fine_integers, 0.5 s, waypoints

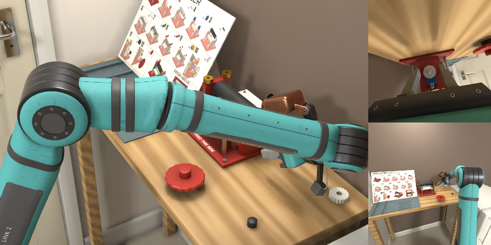R 732 -216 65, 4 84 -55, -100 5 0, 47. Base. Camera -31 -902 837, 49 66 -57, 81 -59 0
73163,-21612,6539,-15761,16519,8513,4707,0,0,0

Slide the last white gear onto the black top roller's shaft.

73350,-28459,6410,-22423,18705,3457,5408,-4,3,0
